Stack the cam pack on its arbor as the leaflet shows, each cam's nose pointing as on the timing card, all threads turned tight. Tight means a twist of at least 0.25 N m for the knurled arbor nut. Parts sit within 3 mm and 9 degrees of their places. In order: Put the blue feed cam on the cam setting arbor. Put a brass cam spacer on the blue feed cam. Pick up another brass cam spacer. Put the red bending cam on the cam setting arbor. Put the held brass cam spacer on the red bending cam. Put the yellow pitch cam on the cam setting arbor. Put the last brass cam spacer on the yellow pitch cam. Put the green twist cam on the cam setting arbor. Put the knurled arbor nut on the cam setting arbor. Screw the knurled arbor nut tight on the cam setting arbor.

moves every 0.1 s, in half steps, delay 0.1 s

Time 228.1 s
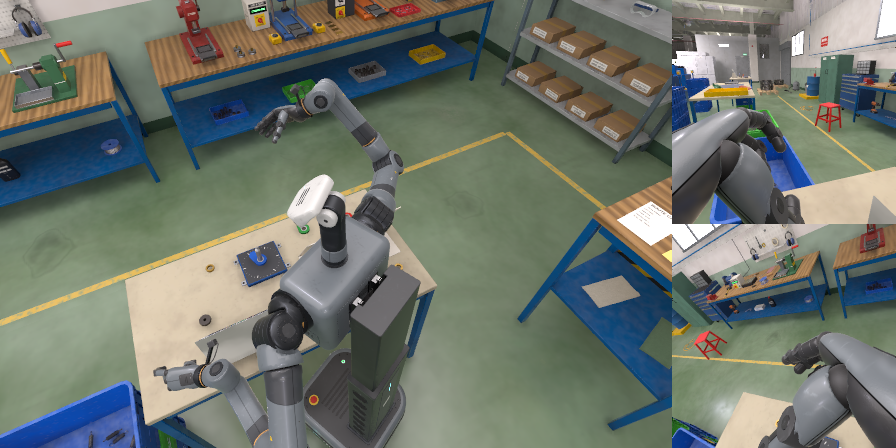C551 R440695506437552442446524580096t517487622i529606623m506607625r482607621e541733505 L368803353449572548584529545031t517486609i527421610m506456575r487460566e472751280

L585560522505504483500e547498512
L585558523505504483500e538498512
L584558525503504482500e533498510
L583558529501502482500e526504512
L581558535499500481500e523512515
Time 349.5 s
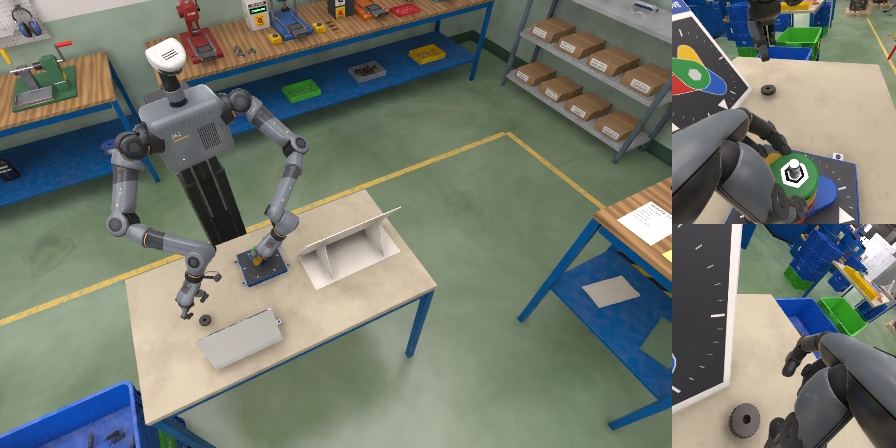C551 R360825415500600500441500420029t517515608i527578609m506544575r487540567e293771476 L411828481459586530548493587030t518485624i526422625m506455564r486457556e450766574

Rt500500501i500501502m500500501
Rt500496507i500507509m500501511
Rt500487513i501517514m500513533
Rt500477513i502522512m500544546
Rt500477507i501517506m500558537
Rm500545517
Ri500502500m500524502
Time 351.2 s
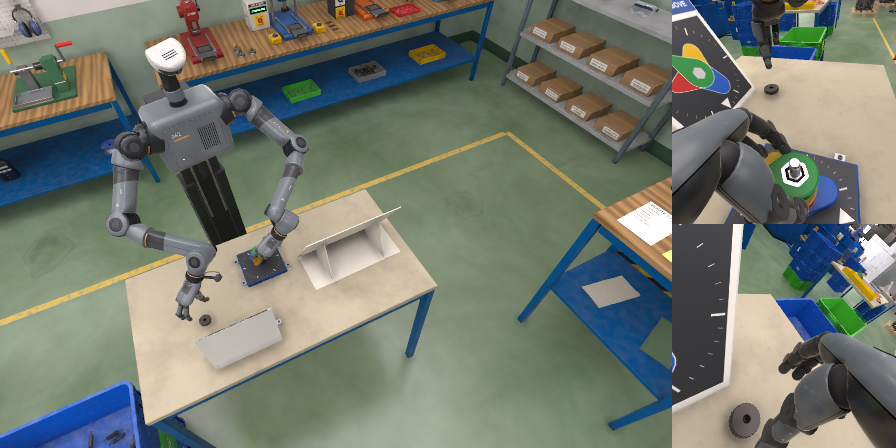C551 R360826415499600500441500420071t517502626i527588625m506592624r487540567e294771476 L411828481458586529546493588033t518487623i527419625m506455564r486457556e450765575

R496544505t500502498m500495500e500506506 L511460493t500508500i501493500m500501503r500501503
R496548507t500498500i500499500m500498500e502506507 L521458494500500500500i501495500m500501507r500502506
R496542507t500504501i500497500m500495500r500500499e502508507 L541456502502492501500t499505500m500502507r500503506
R498532506t500504500i500499500m500499500r500501500e502508507 L558460515503484503500m500500506r500502507
R499518504t500505500i500498500m500499500e501504504 L573476536505476506500m500500505
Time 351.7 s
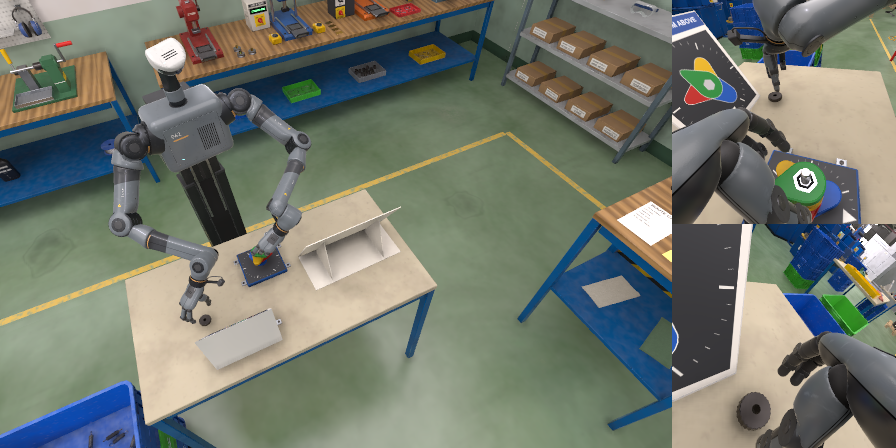C551 R359836416499600500441500419066t517503624i527586625m506586625r487540566e295773478 L416818480458586529546492588042t517494623i527413625m506457570r487459561e454761575

Rt500508500i500497500m500498500r500500498 L579488555504470507500
Rt500501500i500501500m500501500r500500501 L581494564503468509500r500500502
L579494564505468510500
R500500500r500500501 L580496562505466510500
L580496562503466509500t500499500
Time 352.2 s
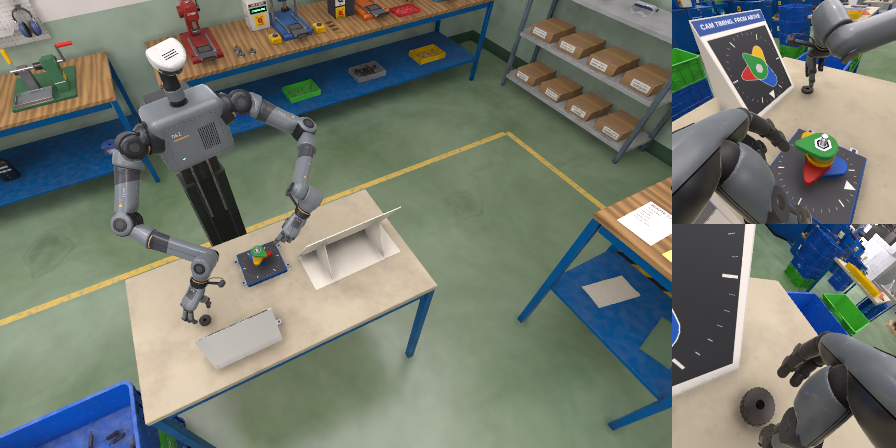C551 R359838417499600500441500419058t517510624i527585625m506585625r487540567e295773478 L437814494446582519521491597043t517495623i527413625m506457575r487460566e459757596

L582496562503466509500
L580494562503468509500e499468565
L574496558502470507500e500468556
L566496551502472507500
L552498541502478507500
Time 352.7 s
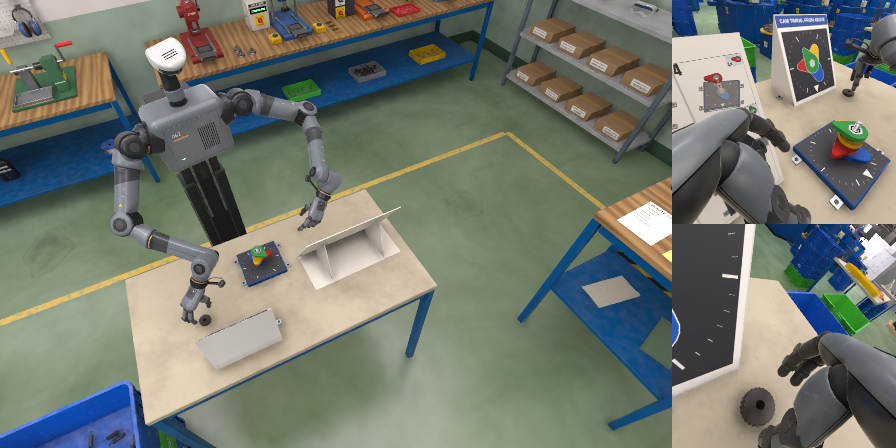C551 R359838417499600500441500419060t517509624i527586625m506585625r487540566e295773478 L458812510436577502491490599042t517494623i527413625m506457575r487460567e459750614

L537498530501484504500
L520498516499492502500
hold
hold
hold
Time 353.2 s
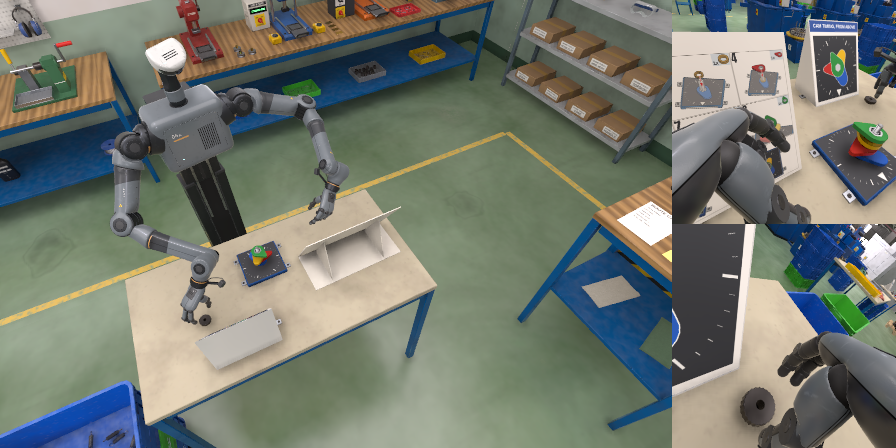C551 R359838417499600500441500419060t517509624i527586625m506585625r487540566e295773478 L467811517434575494479489597042t517494623i527413625m506457575r487460567e458747620

R502518494
R505534489501502498500
R505536489
R504532493
R502530499
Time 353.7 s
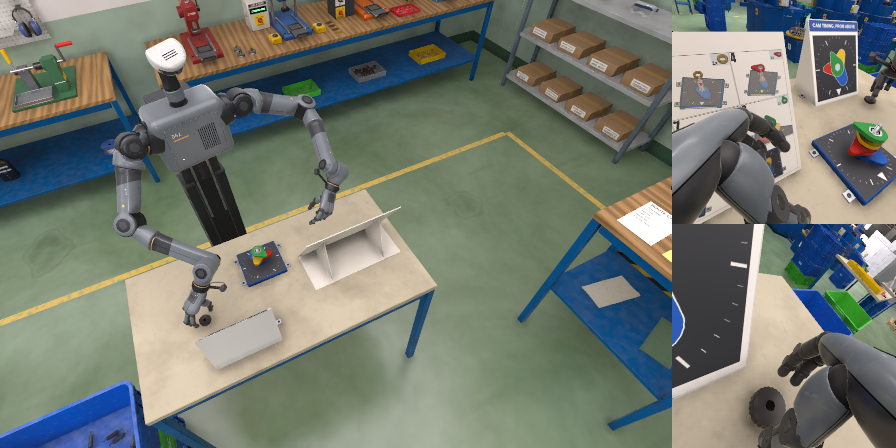C551 R360844415500600500440500420060t517509624i527586625m506585625r487540566e298774479 L467811517434575494479489597042t517494623i527413625m506457575r487460567e458747620

R500526500
R498514499
R500504500
hold
hold
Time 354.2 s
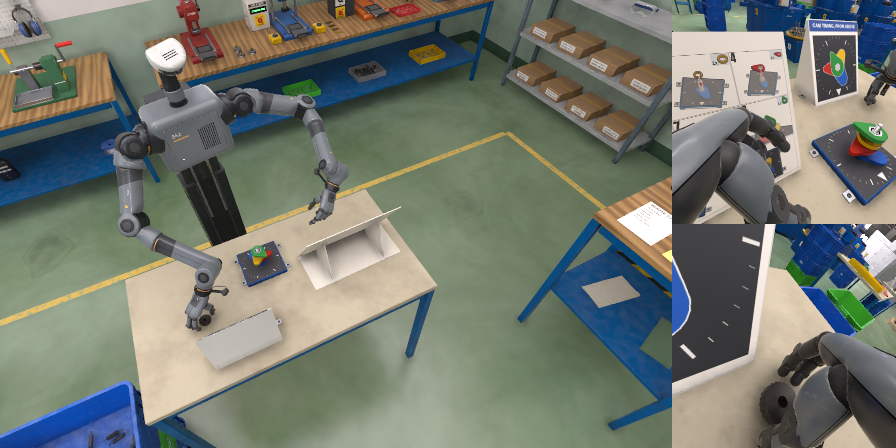C551 R360849415500600500440500420060t517509624i527586625m506585625r487540566e300776480 L467811517434575494479489597042t517494623i527413625m506457575r487460567e458747620

Rt500502500i500498500m500497500
Rt500504500i500496500m500495500
Rm500495500
Rt500503500i500495500m500495500
Rt500503500i500495500m500495500
Rt500503500i500495500m500495500
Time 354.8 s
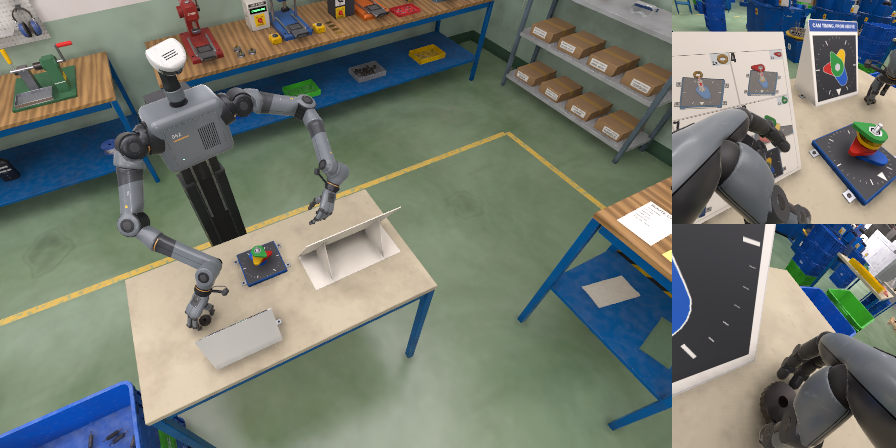C551 R360849415500600500440500420051t517512624i527581625m506580625r487540566e300776480 L467811517434575494479489597042t517494623i527413625m506457575r487460567e458747620

Rt500504500i500495500m500495500
Rt500504500i499495500m500495500
Rt500504500i499494500m500499500
Rt500500499i499494500m500501500
Rt500505499i500498499m500497499
Rt501513498i500495499m500493498r500500498
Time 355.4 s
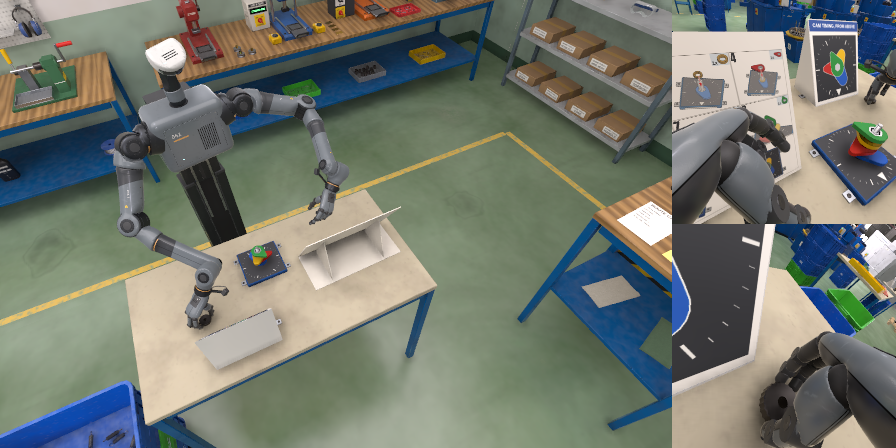C551 R360849414500600500440500420043t517515624i526573625m506575625r487540566e300776480 L467811517434575494479489597042t517494623i527413625m506457575r487460567e458747620

Rt502522496i499492498m500489497r500500497
Rt502522496i499490498
Rt502522496i499489498m500489497r500500497
Rr500500497
hold
Rr500500497
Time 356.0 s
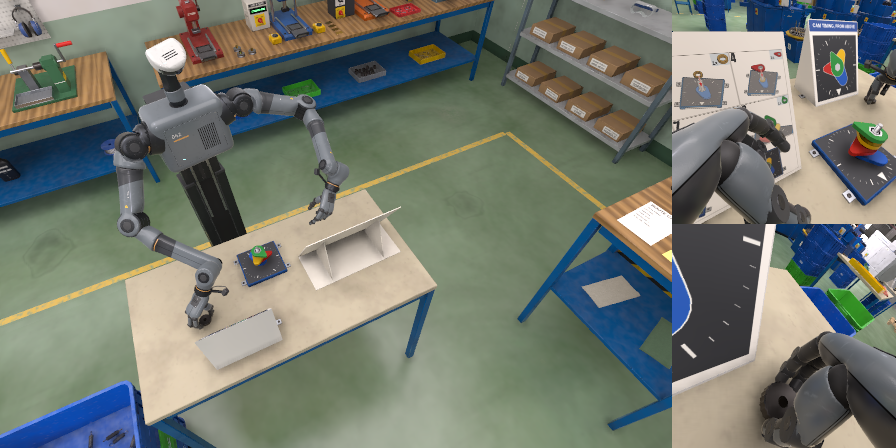C551 R360850415500600500440500420039t517517624i526573625m506574624r487541562e300776480 L467811517434575494479489597042t517494623i527413625m506457575r487460567e458747620

hold
R500496500
R500488500r500501498
R500474500
R499460502
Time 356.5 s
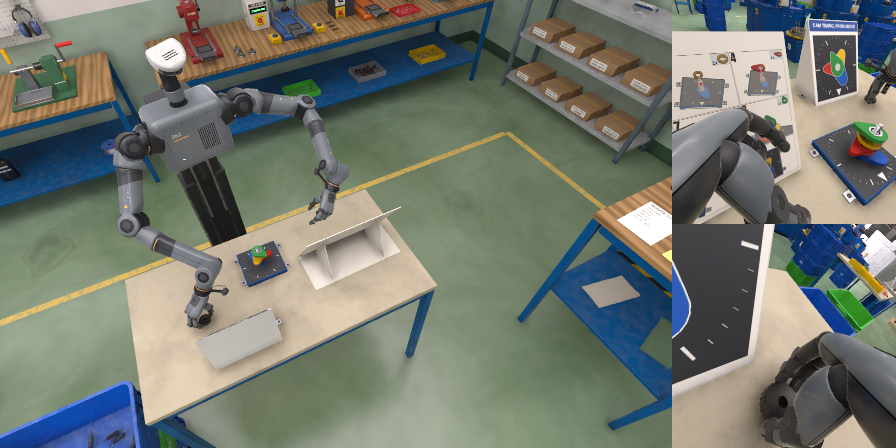C551 R360848414500600500440500420039t517517624i526573625m506574624r487541559e300775480 L467811517434575494479489597042t517494623i527413625m506457575r487460567e458747620

R499446502500498500500r500501498e483486488
R508428507499492502500e479480485
R520414516501484502500e480480484
R534418527506474502500
R542428534506466502500 L500500500
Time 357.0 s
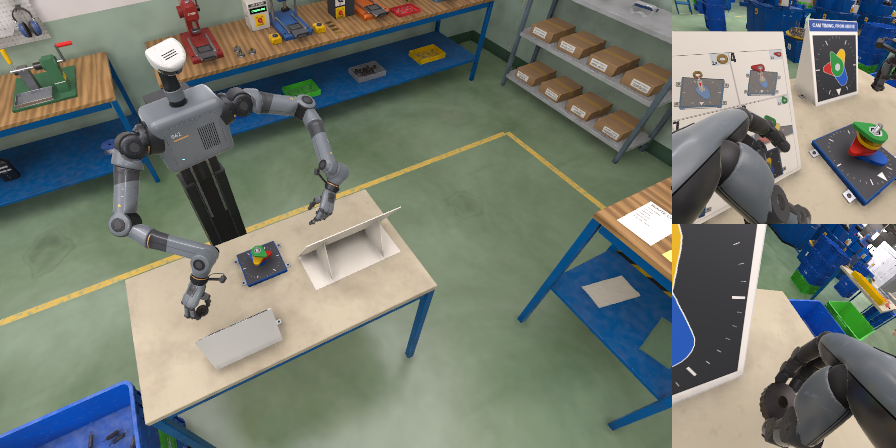C551 R363830417499600501447500415039t517517624i526573625m506574624r486542556e295772477 L467811517434575494479489597042t517494623i527413625m506457575r487460567e458747620

R545438537506462502500
R543444536506462502500
R540450533506462502500
R537454530506462502500
R536460527506460500500e494478484
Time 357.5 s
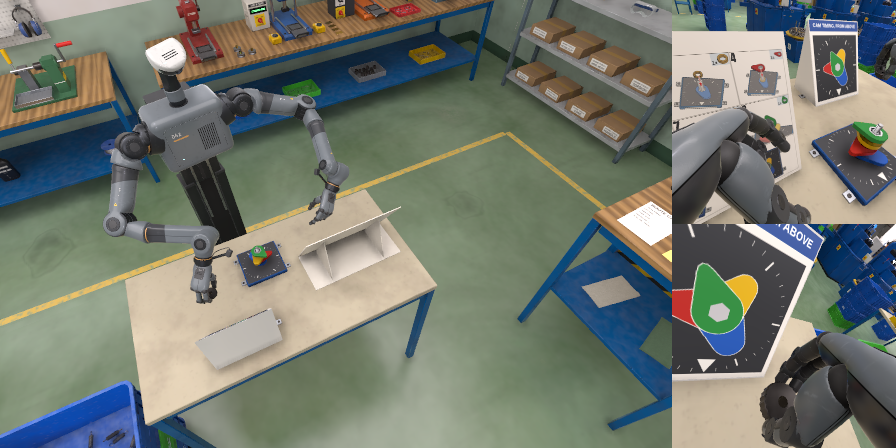C551 R376814427496600505483505401039t517517624i526573625m506574624r486542556e293767473 L467811517434575494479489597042t517494623i527413625m506457575r487460567e458747620

R532466524504460499500
R529470521504462499500
R529474521505462497500
R525478520505462497500
R523484520505462497500
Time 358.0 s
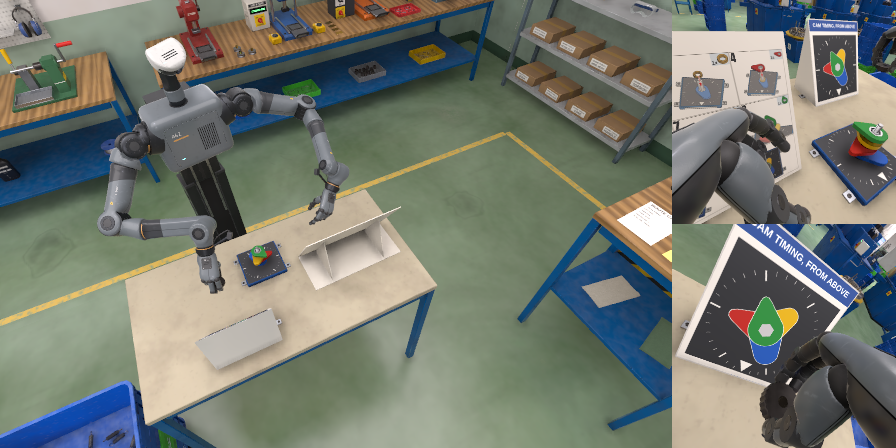C551 R383807433495600508517509402039t517517624i526573625m506574624r486542556e292763470 L467811517434575494479489597042t517494623i527413625m506457575r487460567e458747620

R523486520505462497500
R521488519503462497500
R521488521503462497500
R520490523503462497500e490484491
R520494523503462497500e490484491
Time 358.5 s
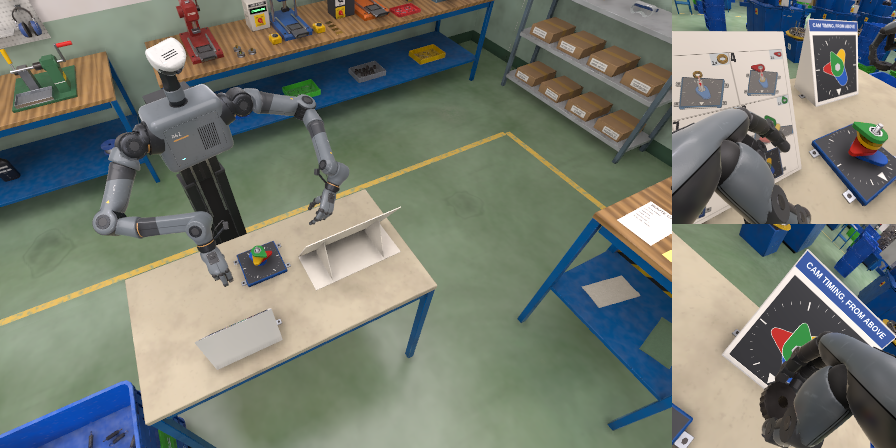C551 R390803439493599509554511417039t517517624i526573625m506574624r486542556e289759468 L467811517434575494479489597042t517494623i527413625m506457575r487460567e458747620

R520496525504462495500e492486493
R517496526503462497500
R517498528501462496500
R516500530501462496500
R515502532501462496500
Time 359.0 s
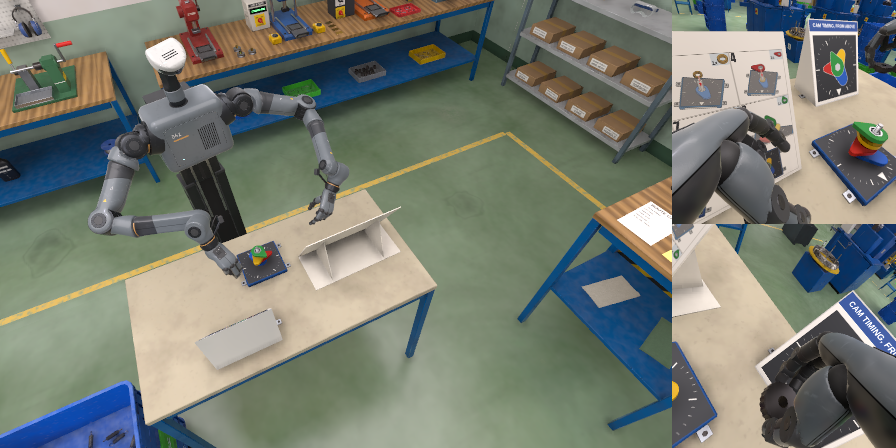C551 R395803445493599508578510439039t517517624i526573625m506574624r486542556e288757467 L467811517434575494479489597042t517494623i527413625m506457575r487460567e458747620

R515502534501462496500
R514504536499462496500
R516508538499462496500
R518510539501462496500
R519510539499464496500
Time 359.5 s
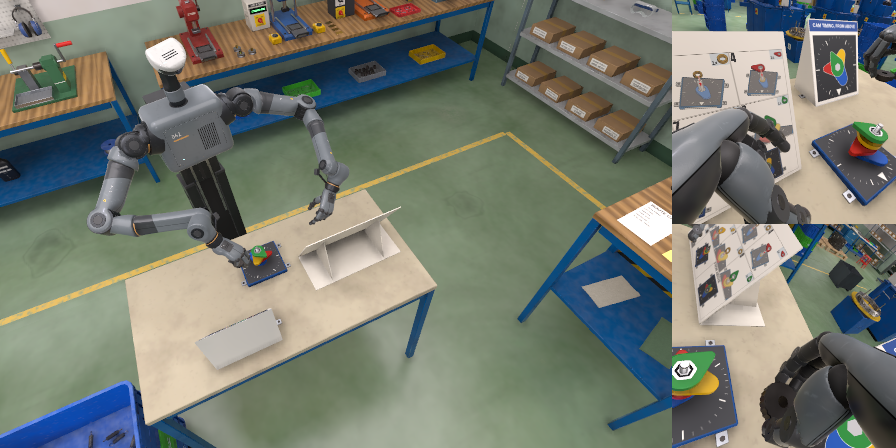C551 R399805456494600506596508474039t517517624i526573625m506574624r486542556e289756465 L467811517434575494479489597042t517494623i527413625m506457575r487460567e458747620

R521510542499464496500
R520512544499462496500
R522512544499462496500
R524514547499462496500
R524514545498462493500
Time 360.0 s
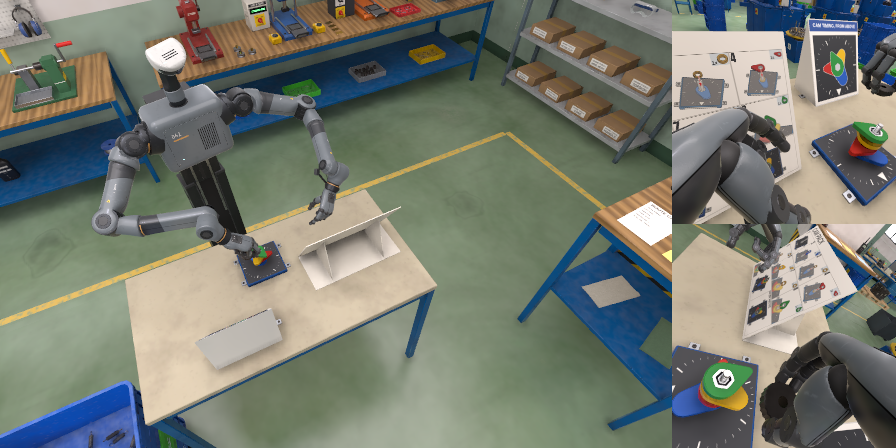C551 R405809467496600503600504506039t517517624i526573625m506574624r486542556e293756465 L467811517434575494479489597042t517494623i527413625m506457575r487460567e458747620

R522516544497464495500
R521512542499466496500
R517510534499474496500
R514506523499482498500
R507504512501490498500
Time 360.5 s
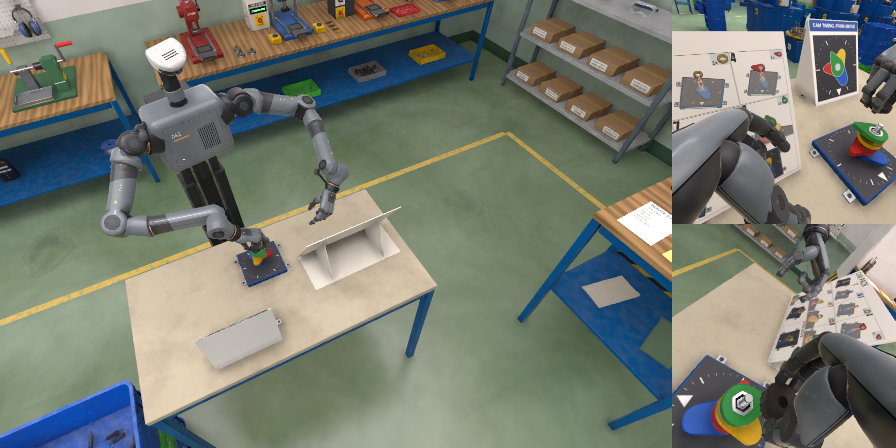C551 R411813478499600500593501536039t517517624i526573625m506574624r486542556e301757464 L467811517434575494479489597042t517494623i527413625m506457575r487460567e458747620

hold
hold
hold
hold
R494506513
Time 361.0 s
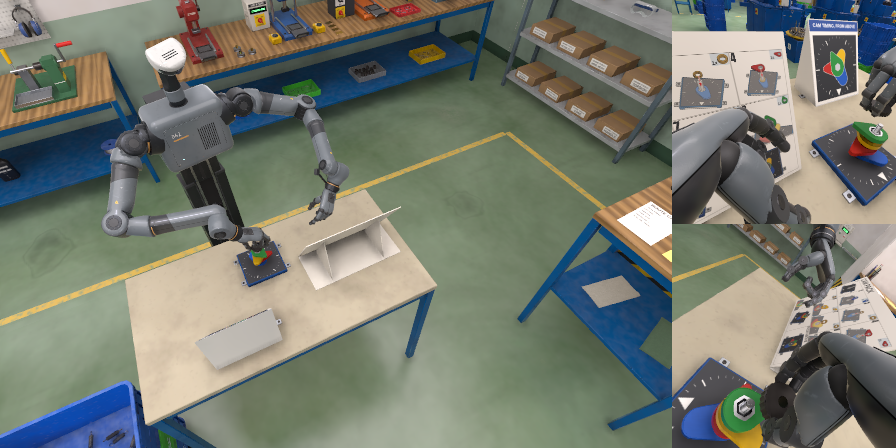C551 R411813478500600501593500538039t517517624i526573625m506574624r486542556e301757464 L467811517434575494479489597042t517494623i527413625m506457575r487460567e458747620

R488512526
R486514525
R490512518498500499500
R495512509
R499512504t501521495r500501500
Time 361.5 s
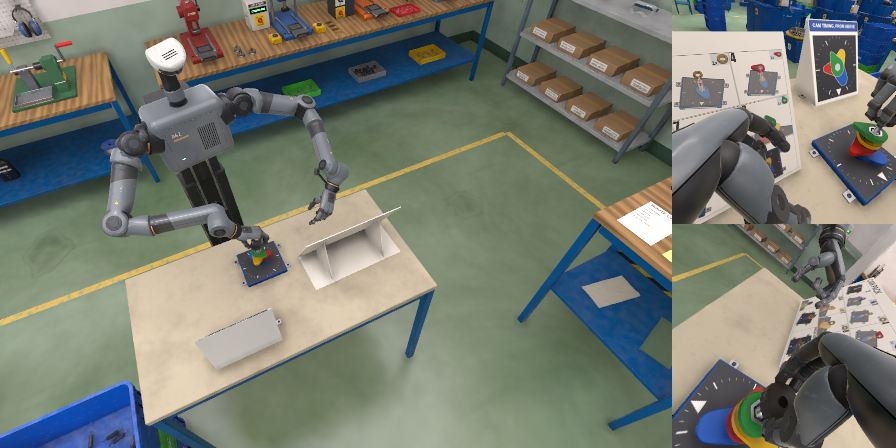C551 R409816483500600500593500538039t517517624i526573625m506574624r486542556e299759466 L467811517434575494479489597042t517494623i527413625m506457575r487460567e458747620

R500512500
R499510502
hold
R498506499
hold
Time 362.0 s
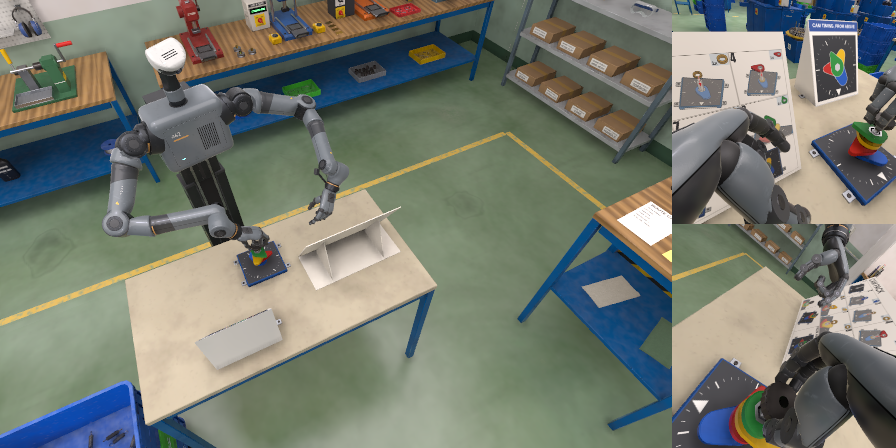C551 R409818483501600499593500538039t516518623i526573625m506574624r486543556e299760466 L467811517434575494479489597042t517494623i527413625m506457575r487460567e458747620

hold
R498504501
R497504503
R496504501
hold
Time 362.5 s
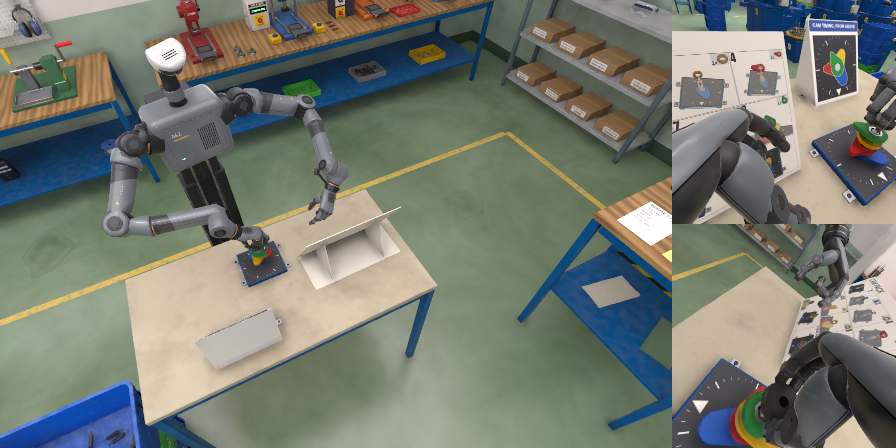C551 R409818483501600499593500538039t516518623i526573625m506574624r486543556e299760466 L467811517434575494479489597042t517494623i527413625m506457575r487460567e458747620

R497504497
hold
R499504496
R501504496
R502504499t503521496
R502504501
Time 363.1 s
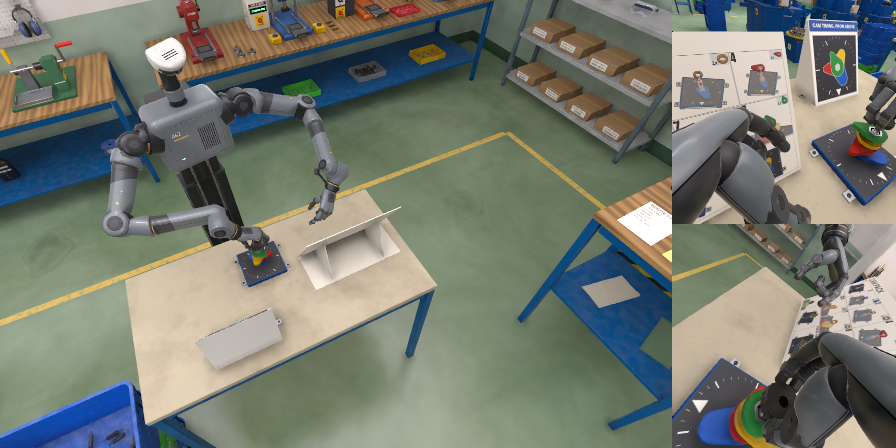C551 R409818483500600500593500538039t516518623i526573625m506574624r486543556e299760466 L467811517434575494479489597042t517494623i527413625m506457575r487460567e458747620

R501504502
R499504504
hold
R497504503
R496506501
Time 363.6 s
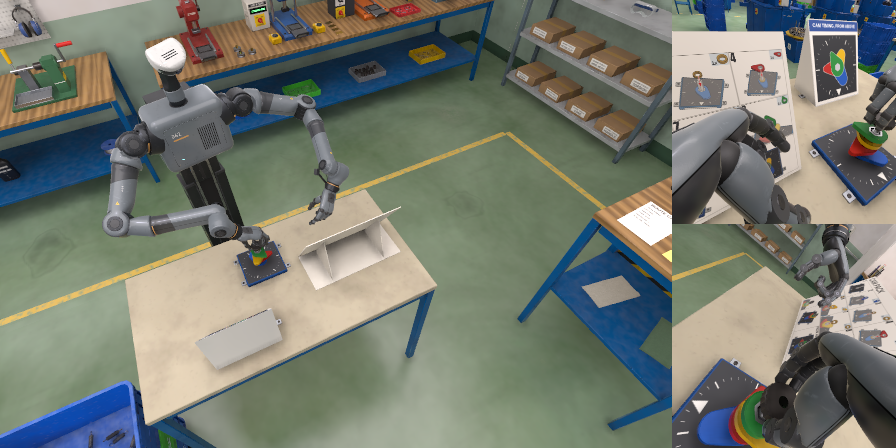C551 R409818483500600499593500538039t516517623i526573625m506574624r486543556e299760466 L467811517434575494479489597042t517494623i527413625m506457575r487460567e458747620

R498506499
hold
R498506499
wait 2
R497504503
R494504505
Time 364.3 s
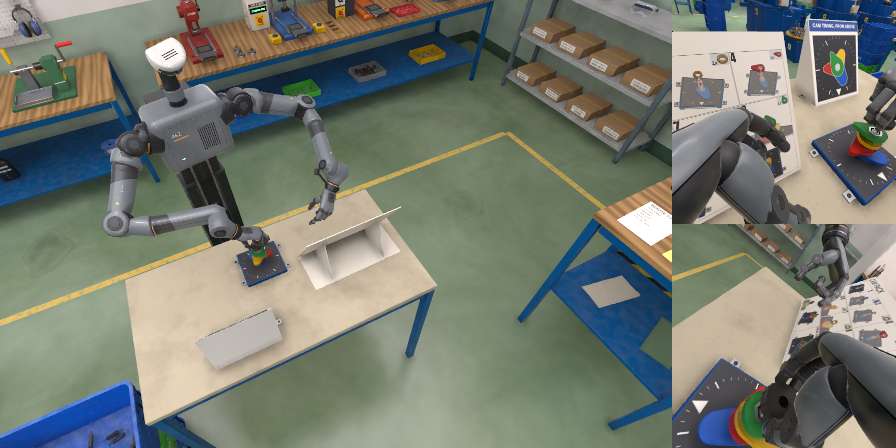C551 R409818483501600499593500538039t516517623i526573625m506574624r486543556e299760466 L467811517434575494479489597042t517494623i527413625m506457575r487460567e458747620

R493504502
R492504498
R495504494
R500502492
R504500495
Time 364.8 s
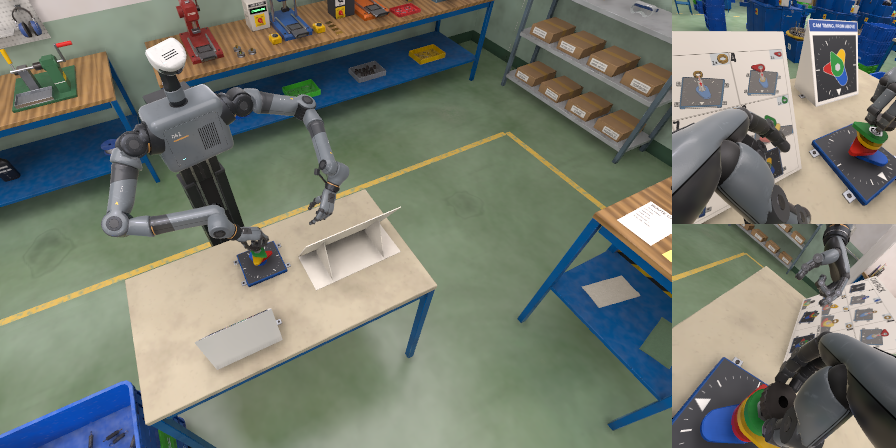C551 R408819483500600500593500538039t517517623i526573625m506574624r486543556e298760466 L467811517434575494479489597042t517494623i527413625m506457575r487460567e458747620

R507498496
R506498500
R508498502
R507498506
R502496507500500500500
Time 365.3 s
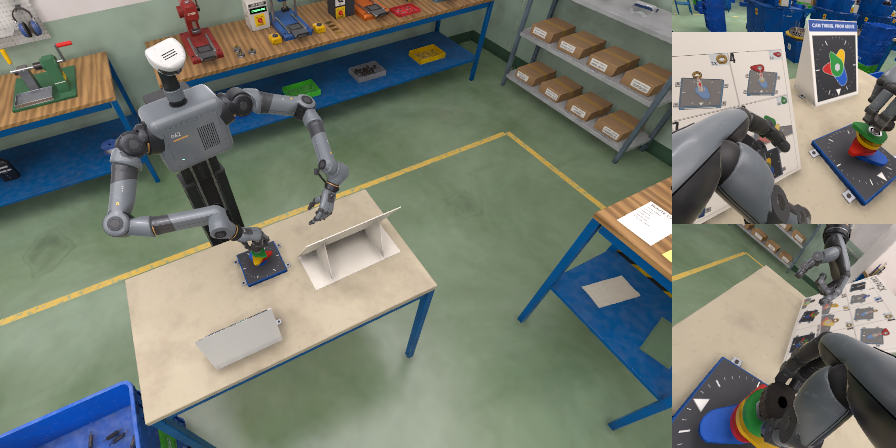C551 R409819483500600500593500537039t518517623i526572625m506573624r486543556e299760466 L467811517434575494479489597042t517494623i527413625m506457575r487460567e458747620

R500498506
R498498506
R498498501
R501500498
hold
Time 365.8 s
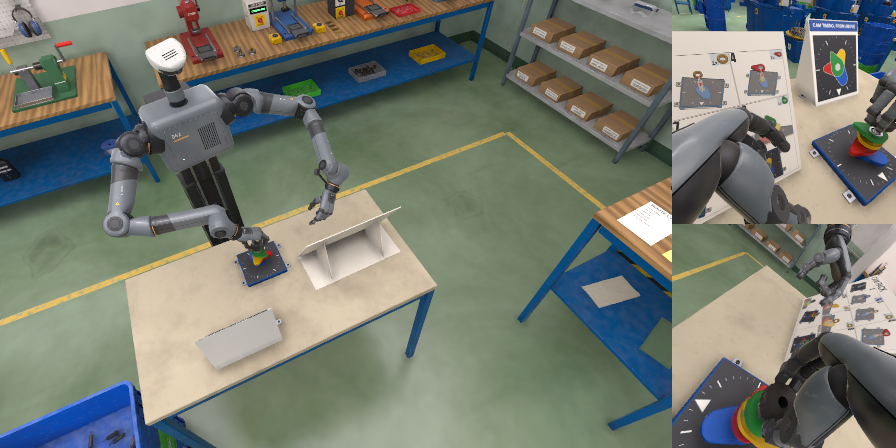C551 R409819483500600500593500538039t517517623i526572625m506573624r486543556e299761466 L467811516434575494479489597042t517494623i527413625m506457575r487460567e458747620

hold
hold
R500504500
R500510500
R500512500
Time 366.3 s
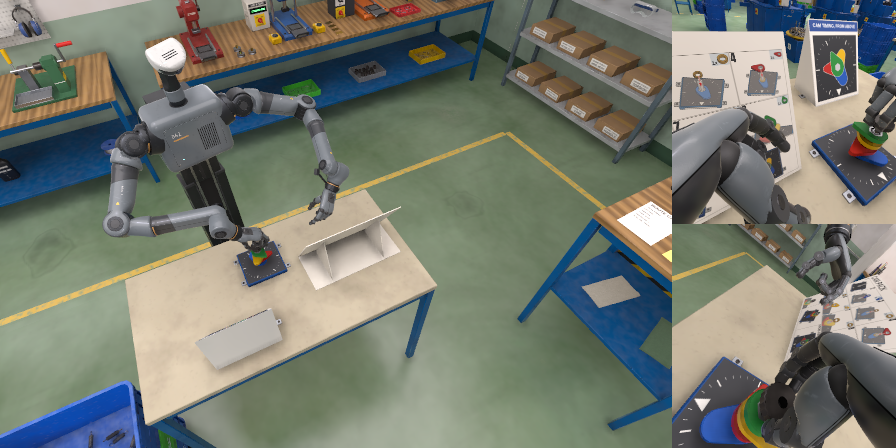C551 R409820483500600500593500538039t517517623i526572625m506573624r486543556e299761466 L467811517434575494479489597042t517494623i527413625m506457575r487460567e458747620

R500510500
R500506500
R502502501
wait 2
R500502500
R500500500500504500500
R500500500500526500500
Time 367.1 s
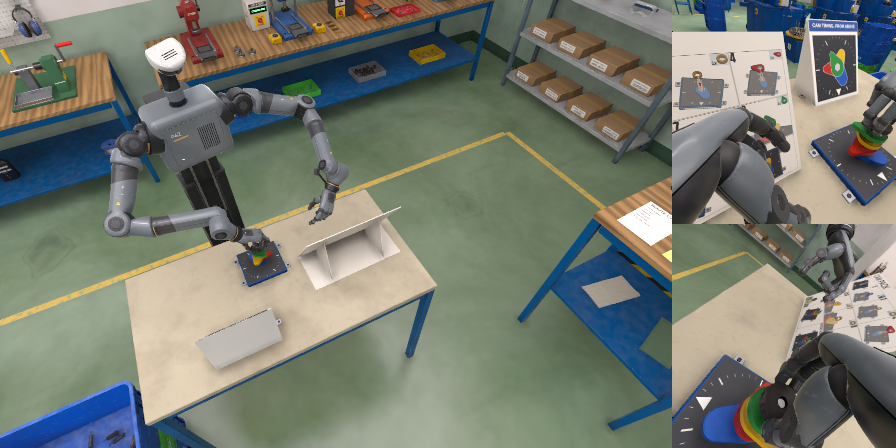C551 R409822483500600500593500537039t517517623i526572625m506573624r486543556e299762467 L467811517434575494479489597042t517494623i527413625m506457575r487460567e458747620

R500500500500554500500
R500500500500580500500
R502500501500598500500
R502500501500608500500
R500500500498610499500
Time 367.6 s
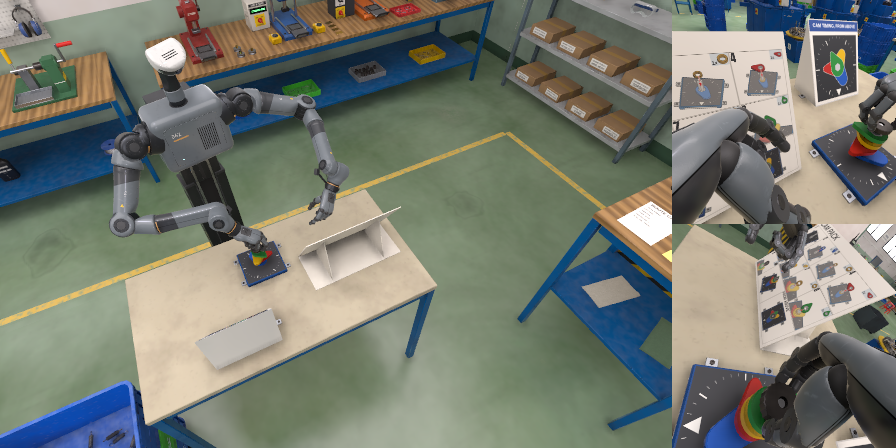C551 R409822483499600500599501483039t516517623i526572625m506573624r486543556e295774479 L467811517434575494479489597042t517494623i527413625m506457575r487460567e458747620

R500500500498608501500e553558589
R500500500499608502500
R500500500499608502500
R500500500499606502500e589520571
R499498502499592502500
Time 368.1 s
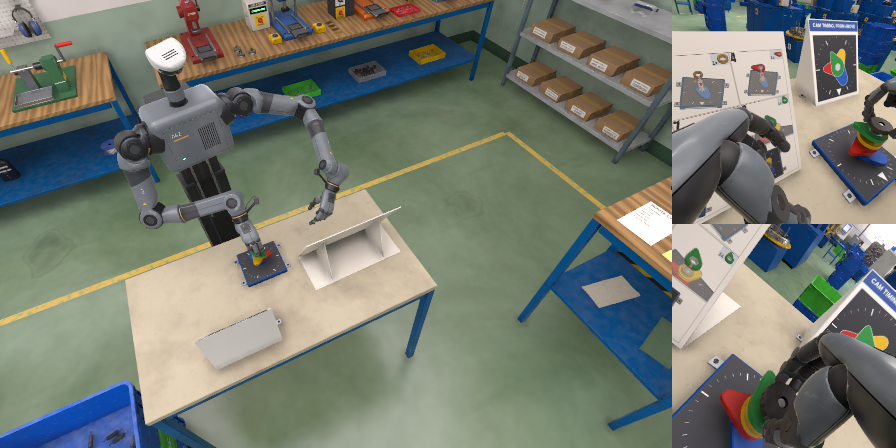C551 R409822483500600501529501404039t516517623i526573625m506574624r486543556e314790507 L467811517434575494479489597042t517494623i527413625m506457575r487460567e458747620

R499498502499570502500
R501498502499538502500
R501498504500514500500
hold
hold
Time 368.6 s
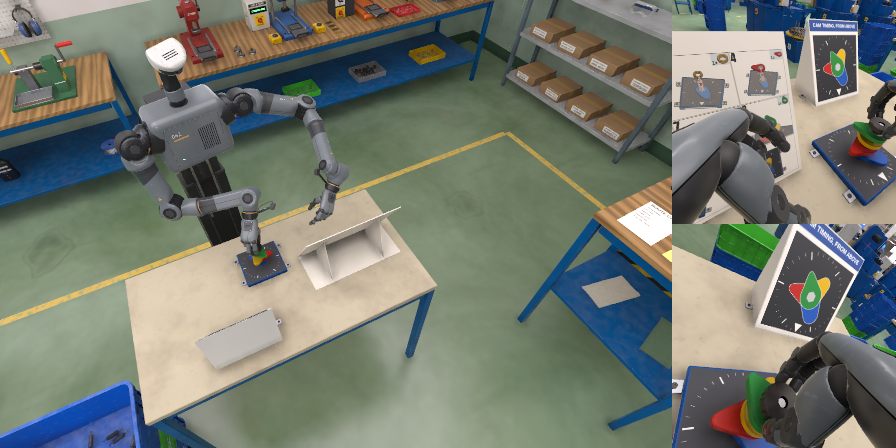C551 R409822483500600500486500401039t516518623i526573625m506574624r486543556e323790513 L467811516434575494479489597042t517494623i527413625m506457575r487460567e458747620

R499500502500496500500t502516498i500491498m500491498
R499498502500494500500t501505499i500497499m500497499
Rt500499500i500501500m500501500
R501498502500494500500t499499500i500501500m500501500
R502498501500474500500t499498500i500501500m500502500
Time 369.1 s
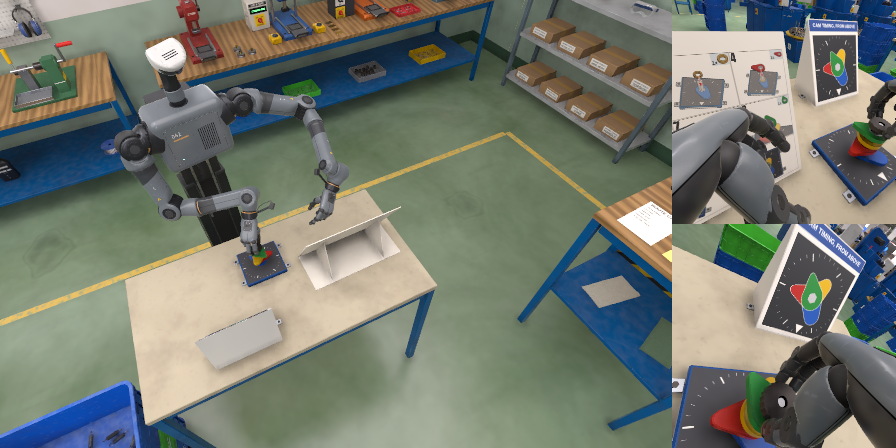C551 R408822483500600500489500401042t517516623i526575625m506575625r486543556e322790513 L467811517434575494479489597042t517494623i527413625m506457575r487460567e458747620

R500500500500450500500t499498500i500502500m500502500
R498502501500424500500t500495500i501507500m500505500r500499502e433496446
R498500501500404500500t500495500i501508500m500506500r500499505
R498500499500396500500t501496500r500499505
R498500499502394499500r500499505e424460419
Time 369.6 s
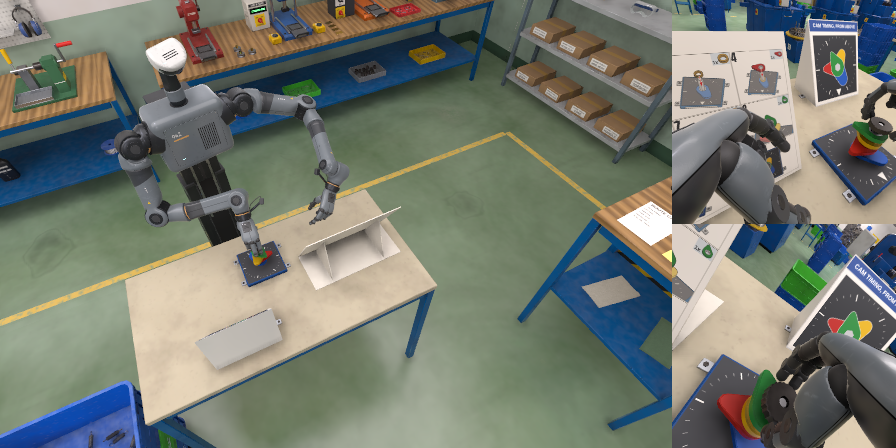C551 R409822483499600500542500409052t516512624i527581625m506581625r487542558e309789502 L467811517434575494479489597042t517494623i527413625m506457575r487460567e458747620

R498500499502394499500r500499505
R500498500501394498500r500499504
R500498500501392498500r500499503
R500498500502392499500r500499502
R499500498502396499500
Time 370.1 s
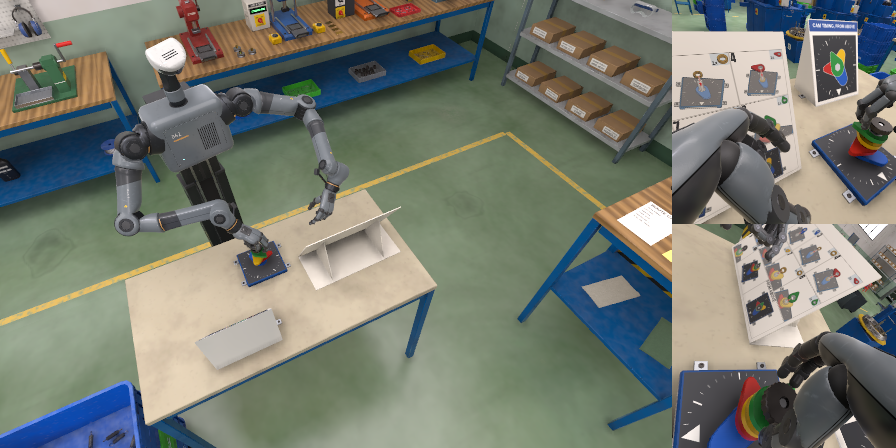C551 R409822483499600499599501486056t517510624i527583625m506583625r487541565e295774479 L467811517434575494479489597042t517494623i527413625m506457575r487460567e458747620

R499500496502398501500
R499498496502400501500
R501496498502400501500
R502496501504396501500
R502496501504394501500
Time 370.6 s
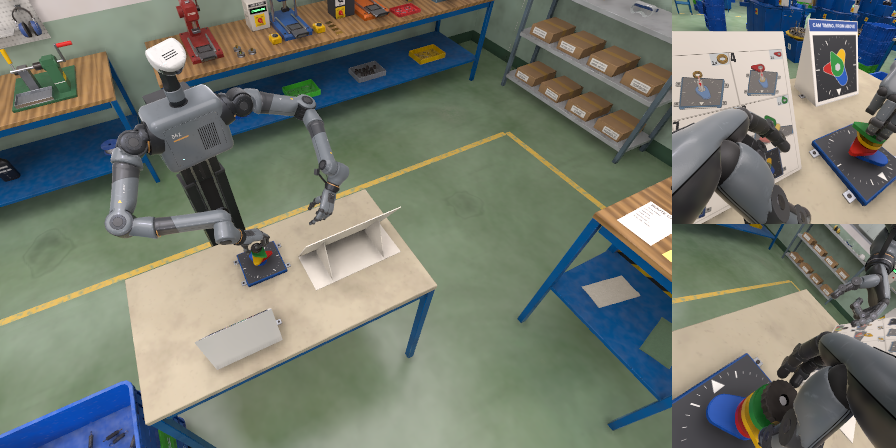C551 R408822483500600498568502573056t517510624i527583625m506583625r487540567e307754462 L467811517434575494479489597042t517494623i527413625m506457575r487460567e458747620

R502496499502392501500
R502498501502392501500
R502498501502392501500
R500498500499394502500
R500498500498394501500
